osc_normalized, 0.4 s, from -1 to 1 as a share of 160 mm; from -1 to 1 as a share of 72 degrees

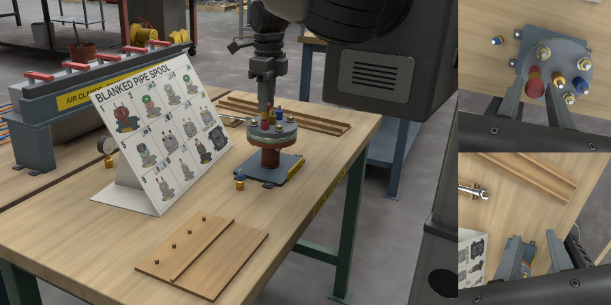R 426 -329 318, 0 0 -100, -75 -66 0, 32. L 364 -13 194, 0 0 -100, 16 -99 0, 31. Base. Camera -185 849 541, 55 -72 -42, -79 -61 0

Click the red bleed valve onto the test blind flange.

[0.000, 0.000, 0.000, 0.000, 0.000, 0.000, 0.41, 0.003, 0.002, 0.074, 0.000, 0.000, 0.000, 0.43, 0.000, 0.000, 0.000]
